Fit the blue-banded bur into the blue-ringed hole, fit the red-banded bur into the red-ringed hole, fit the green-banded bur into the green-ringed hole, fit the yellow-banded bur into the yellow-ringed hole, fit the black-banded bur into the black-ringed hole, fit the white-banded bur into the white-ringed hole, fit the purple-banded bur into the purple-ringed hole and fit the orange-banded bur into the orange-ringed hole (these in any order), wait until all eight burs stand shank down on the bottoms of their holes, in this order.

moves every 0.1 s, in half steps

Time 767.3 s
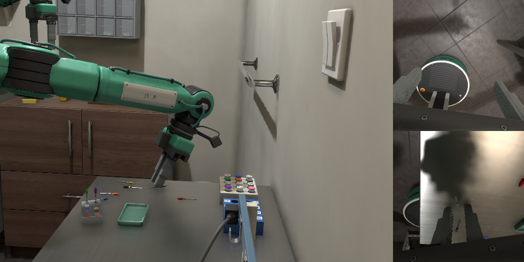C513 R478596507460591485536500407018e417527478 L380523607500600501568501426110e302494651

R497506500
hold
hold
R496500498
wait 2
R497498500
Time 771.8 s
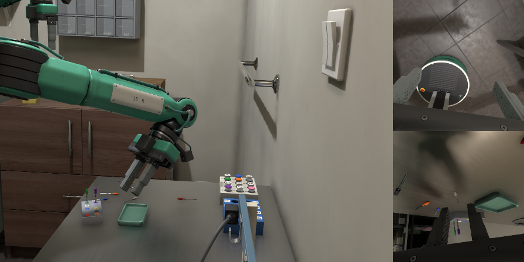C513 R465592484454573449574500433027e414525464 L380524608500600501568501426110e302494651

R496498498494498502503
hold
hold
hold
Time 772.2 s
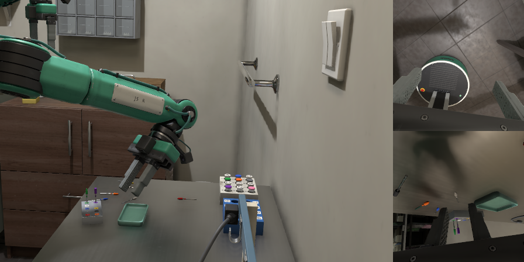C513 R465592484453571447575500434030e415524466 L380523608500600501568501426110e301494651

hold
hold
R497504500500500500488
R497512500
R497514500
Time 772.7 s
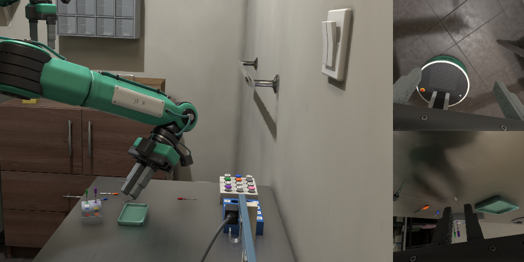C513 R465594484453571447575500434018e415525467 L380523607500600501568501426110e301494651

R497512500
R497508500
R497506500
hold
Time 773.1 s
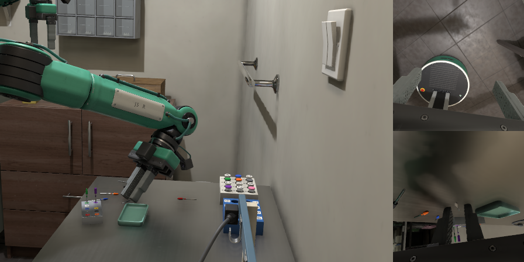C513 R465596484453571447575500434018e415526468 L380523607500600501568501426110e302494651

R496502501
hold
hold
R497500500
R497498500
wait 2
R497498500501500499482
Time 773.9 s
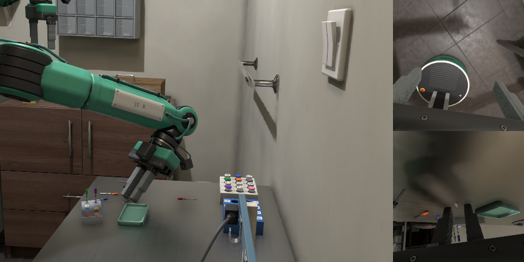C513 R465596484453571447575500434015e415526468 L380523607500600501568501426110e302494651

hold
hold
R497498500
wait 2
R496484498
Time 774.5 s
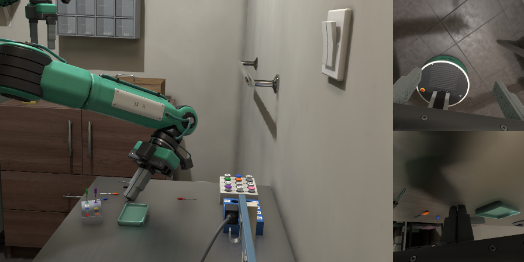C513 R465596484453571447575500434001e415526467 L380523607500600501568501426110e302494651

R493468495503500497500
R485456486514502485500
R476450479527502470500
R466452471538502458500
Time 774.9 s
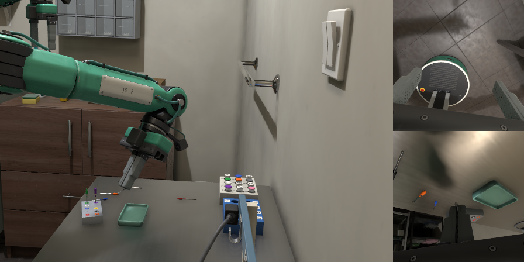C513 R462587481464583457575498434001e411521453 L380523607500600501568501426110e302494651

R461460468545502452500
R460468464548504449500
R458474462550504451500
R456482462551504452500e369498365
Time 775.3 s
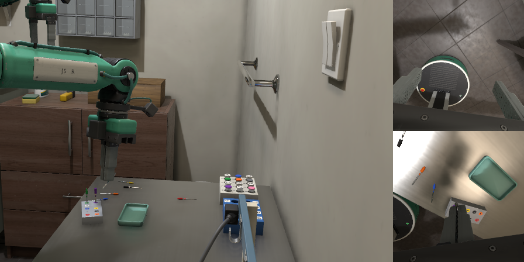C513 R454582473498599489572494431001e390516420 L380523607500600501568501426110e301494651

R456488462551504452500e356510379 Le506506495
R458494465553504451500e350514398
R462500469554502452500e348520416
R466508474551502455500e359528438
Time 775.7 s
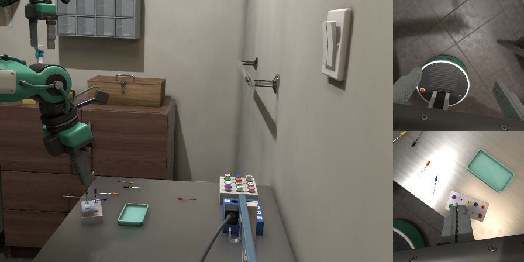C513 R445582467532592524568496427001e359519398 L380523607500600501568501426110e302494651

R476510482548502458500e375534456
R485514489537502467500e411534475
R492518494528500478500
R499518499518500487500
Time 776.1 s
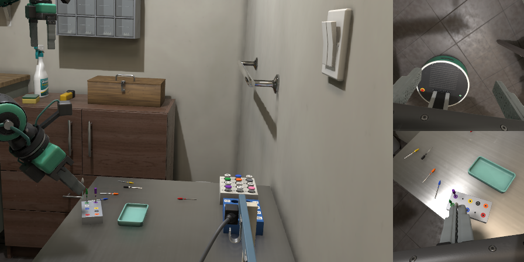C513 R443586465550574545567500426001e339526392 L380523607500600501568501426110e302494651

R501516501506500495500
R500508503
R500502503
hold
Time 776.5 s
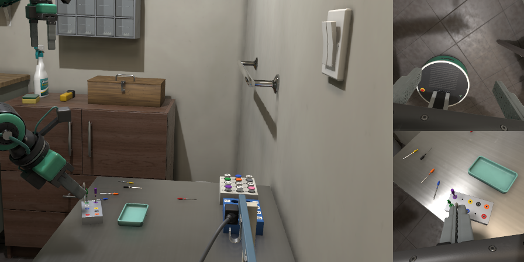C513 R444588466551573545567500426001e339527392 L380523607500600501568501426110e302494651

R497498500
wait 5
R500500503
R504504507501500501500
R504504507
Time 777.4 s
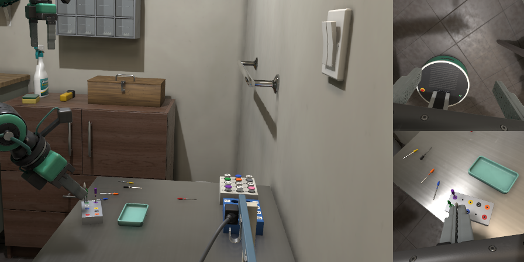C513 R444588466550574545567500426001e340526392 L380523607500600501568501426110e302494651

R501504504
hold
R499500501
R499500501
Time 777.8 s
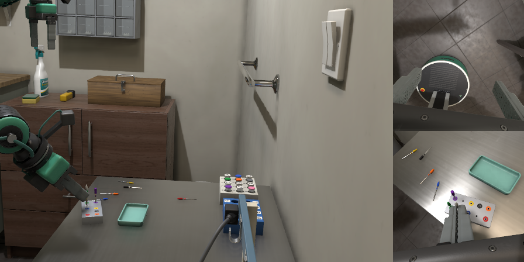C513 R445590467550574546567501426001e341526393 L380523607500600501568501426110e302494651

hold
R497500500
R497500500
R497502500
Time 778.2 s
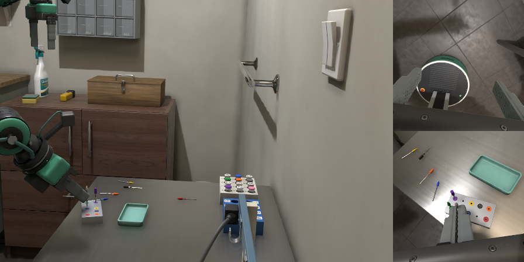C513 R445590467550574546567501426001e342526393 L380523607500600501568501426110e302494651

R497502500
hold
hold
hold
R497502500
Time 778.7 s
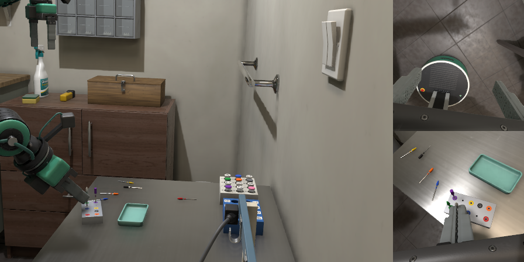C513 R445591467550574546567501426001e342526393 L380523607500600501568501426110e302494651

R497506500
R497506500
R497506500
hold
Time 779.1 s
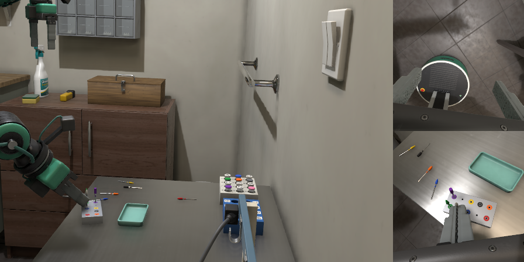C513 R445593467550574546567501426001e342526393 L380523607500600501568501426110e302494651

R497500500
R497500500
R497500500500500500514
R497498500500500500508
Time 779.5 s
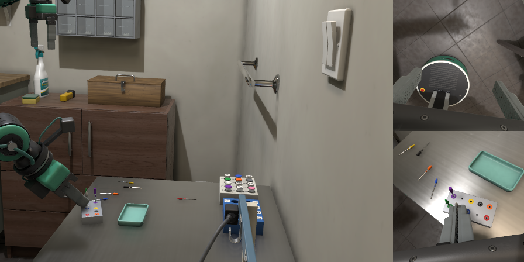C513 R445593467550574546567501426011e342526393 L380523607500600501568501426110e302494651

hold
hold
hold
hold
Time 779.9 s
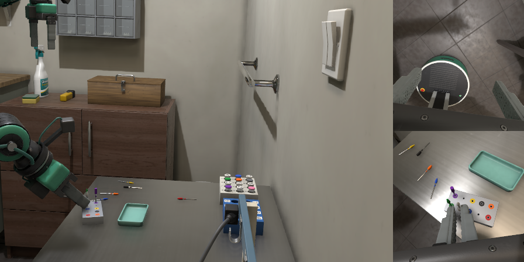C513 R445593467550574546567501426008e342526393 L380523607500600501568501426110e302494651

hold
R492488494e494504500
R485476489499500501500e483504496
R481462488497500508500
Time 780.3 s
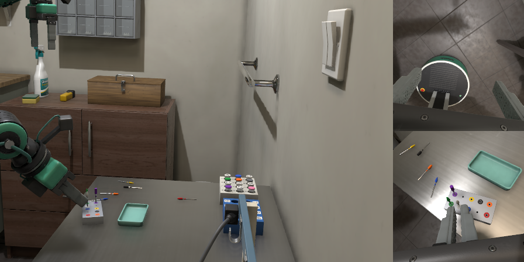C513 R443591465550574545567501425008e340527392 L380524607500600501568501426110e302494651

R481456493493502519500
R487458503485504537500
R494466514477506555500
R500474524472508565500e626468543
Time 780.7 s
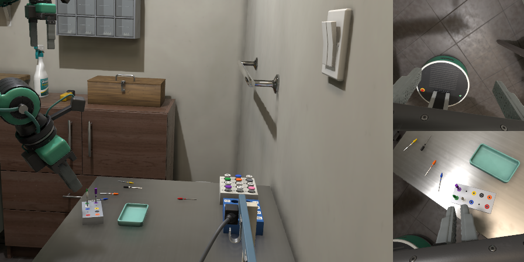C513 R441584465535585539565508424008e348520394 L380523607500600501568501426110e302494651

R504482531469510565506e637480558
R506490534467512562500
R506496537464512559509
R509504540461510559500
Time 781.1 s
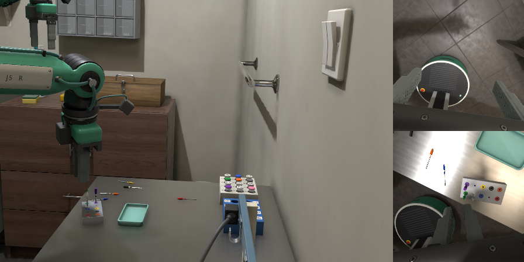C513 R442581470494598517552518417017e375517407 L380523607500600501568501426110e302494651

R512508540460510557504
R513514539458508556500
R512518535457508551504
R510520529461506543500
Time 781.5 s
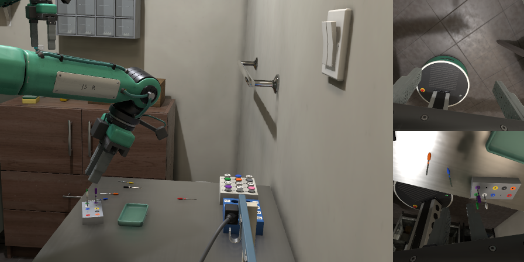C513 R446584479451586488539510409025e399518431 L380523608500600501568501426110e302494651

R504522523467504535504e566516607
R502522514476502524500e545514583
R501518510486502515500e528510558
R498518504493500507500e518510538
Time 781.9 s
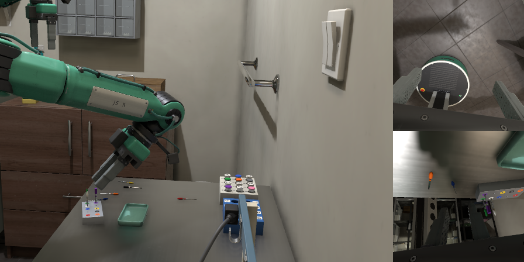C513 R448588483434571475536501407029e409521448 L380523608500600501568501426110e302494651

R499516501e510506523
hold
R499500501501500499500
hold
hold
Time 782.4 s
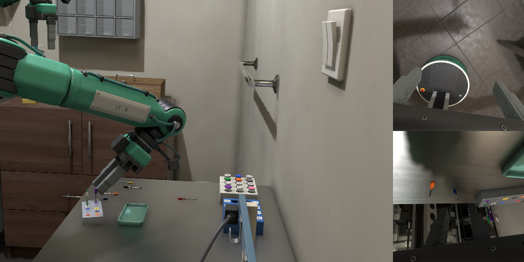C513 R448591483434571474536500407029e409522450 L380523607500600501568501426110e302494651

hold
R497506500500502500489
R497516500
R497520500
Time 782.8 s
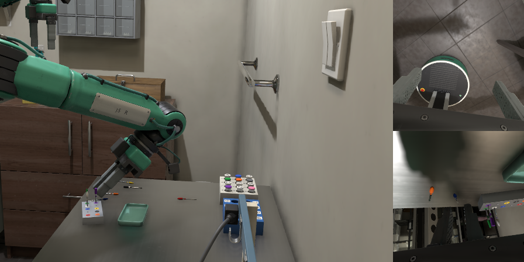C513 R448593483434570475535500406018e410523450 L380523607500600501568501426110e302494651

R497516500
R497510500499502499500
R497506500
hold
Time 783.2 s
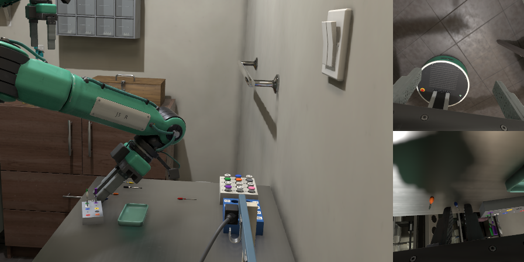C513 R448596483434571475535499406018e410524451 L380523607500600501568501426110e302494651

R497500500
hold
hold
R497500500500500500482
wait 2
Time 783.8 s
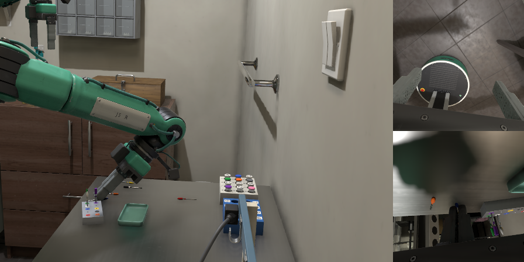C513 R448596483434571475535500406002e410524451 L380523607500600501568501426110e302494651

hold
hold
hold
R496484498501500499500
R495466494504500496500
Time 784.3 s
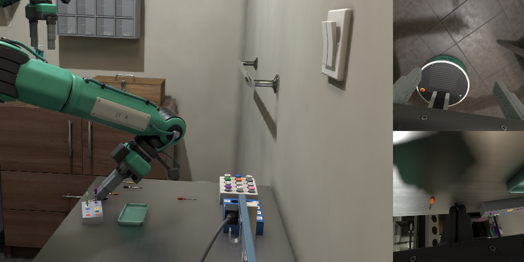C513 R448595483434571476535500406001e410524450 L380523607500600501568501426110e302494651

R493452483520498480500
R489446472533494462500
R485450465543492452500
R485460462544492447500
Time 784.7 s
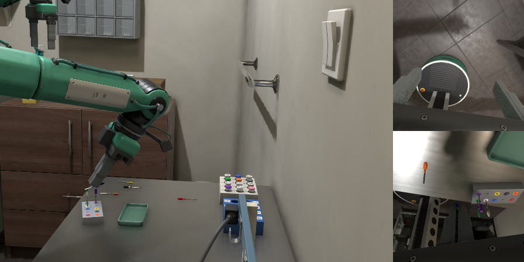C513 R446587479448584486538509408001e398518430 L380523607500600501568501426110e302494651

R488472460543492446500
R488478460540490446500
R488486460537488443500e380504404 Le503502497
R490490458536488441500e373510414
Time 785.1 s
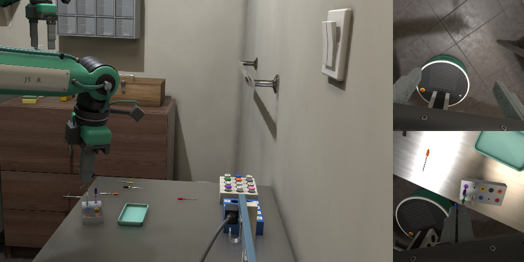C513 R444582471485598512550518415001e374517407 L380523607500600501568501426110e302494651

R491496460535488440500e374518430
R492502464531490438500e374522443
R496506471528492438500e381532456
R500510479525492443500e404538473
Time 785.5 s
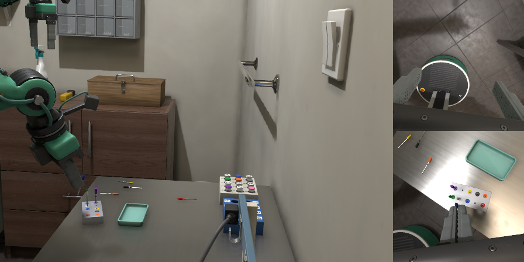C513 R443582463526590535563511423001e347522394 L380523607500600501568501426110e302494651

R504516486518494454500e430538484
R506520492512496468500e459532493
R507518499505498482500
R507514502
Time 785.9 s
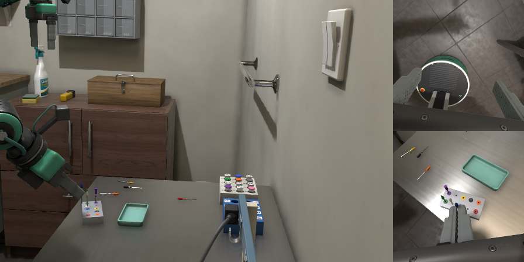C513 R444586461549574546568500427001e337528392 L380523607500600501568501426110e302495651

R503506503
R500502503
hold
hold
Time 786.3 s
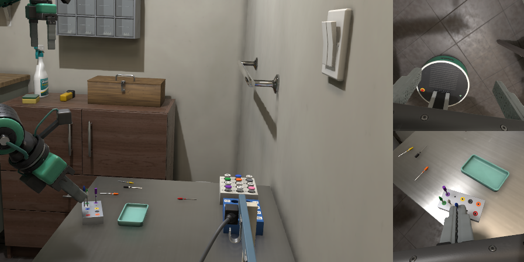C513 R445588461550573546568500427001e338528392 L380523607500600501568501426110e302495651

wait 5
R501500504501500501500
R505502506
R505502506
R501502501499500501500
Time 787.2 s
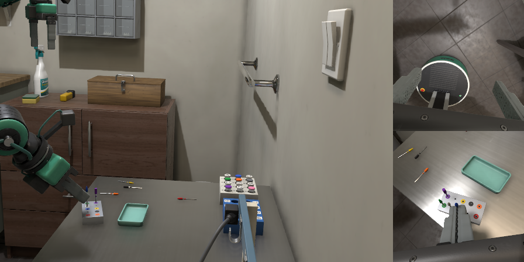C513 R446589462549574546568501427001e340528392 L380523607500600501568501426110e302495651

R499502501
R497502500
hold
R497500500
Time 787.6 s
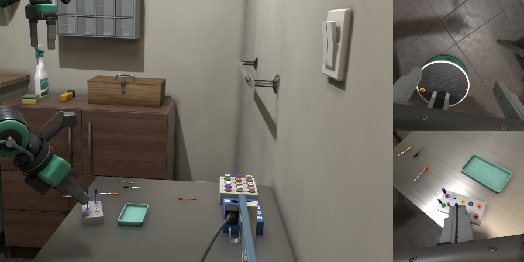C513 R446590462549574546568501427001e340528393 L380523607500600501568501426110e302495651

hold
R497500500
R497502500
hold
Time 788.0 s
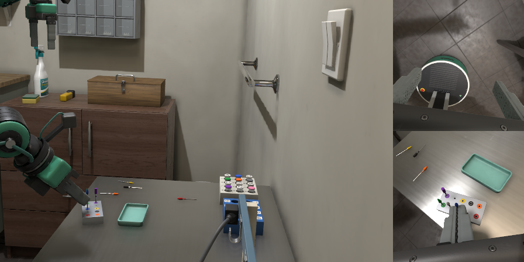C513 R446590462549574546568501427001e340528393 L380523607500600501568501426110e302495651

R497502500
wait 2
R499498501
R499494501
R499494501500500500500
